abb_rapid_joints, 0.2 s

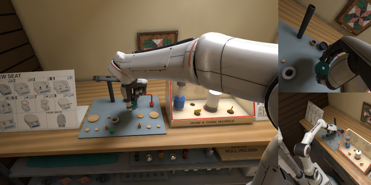R joints -37 0 109 -50 58 49, 547 266 102, 1 1 -100, 99 -16 1, 43, tips 22 34 176, 34 98 177, 9 99 178, -15 60 80, -31 59 72. Torso joints 357. Base. Camera -14 215 531, 84 1 -54, -2 -100 -5
MoveAbsJ [-37.0,-0.5,108.7,-50.3,57.6,49.1], vmax, fine, tool0;
g_MoveTo 43.5;
Set_thumb [21.7,34.1,176.4];
Set_index [33.7,98.4,177.5];
Set_middle [8.9,99.4,177.8];
Set_ring [-14.5,59.7,80.2];
Set_little [-31.1,59.1,72.3];
Set_torso [356.9];
Set_base [0.0,0.0,0.0];

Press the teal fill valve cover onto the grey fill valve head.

MoveAbsJ [-35.6,-2.9,105.5,-53.6,68.6,48.3], vmax, fine, tool0;
g_MoveTo 28.6;
Set_thumb [24.9,76.4,162.1];
Set_index [30.8,77.1,171.6];
Set_middle [7.5,75.8,168.9];
Set_ring [-14.7,60.7,79.7];
Set_little [-30.3,58.6,72.5];
Set_base [0.1,0.1,0.0];
